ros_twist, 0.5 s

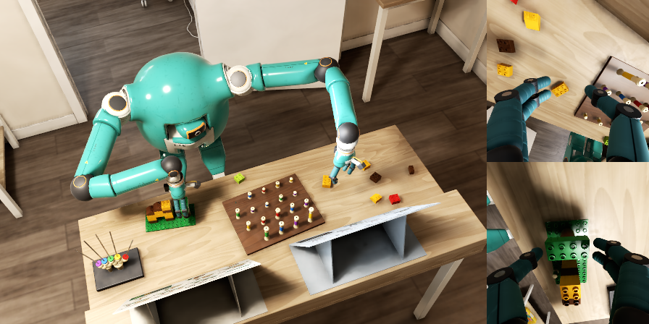R 388 -89 845, 0 -1 -100, 99 -15 1, 77, tips 0 -48 145, 12 46 146, -12 46 146. L 482 498 906, 0 0 -100, 48 -88 0, 52, tips 0 35 146, 12 -34 147, -12 -34 147. Base. Camera 1414 -35 2362, -60 11 -79, 26 96 -6

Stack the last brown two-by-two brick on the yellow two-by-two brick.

right_twist: {linear: {x: 0.022, y: -0.137, z: 0.097}, angular: {x: 0.00, y: 0.00, z: 0.00}}
right_gripper: {position: 0.061}
right_thumb: {thumb_x: 0.000, thumb_y: 0.021, thumb_z: 0.000}
right_index: {index_x: 0.000, index_y: -0.017, index_z: 0.000}
right_middle: {middle_x: 0.000, middle_y: -0.019, middle_z: 0.000}
left_twist: {linear: {x: -0.039, y: 0.182, z: -0.072}, angular: {x: 0.02, y: 0.01, z: -0.02}}
left_gripper: {position: 0.052}
left_thumb: {thumb_x: 0.000, thumb_y: 0.000, thumb_z: 0.000}
left_index: {index_x: 0.000, index_y: 0.000, index_z: 0.000}
left_middle: {middle_x: 0.000, middle_y: 0.000, middle_z: 0.000}
cmd_vel: {linear: {x: 0.000, y: 0.000}, angular: {z: 0.000}}
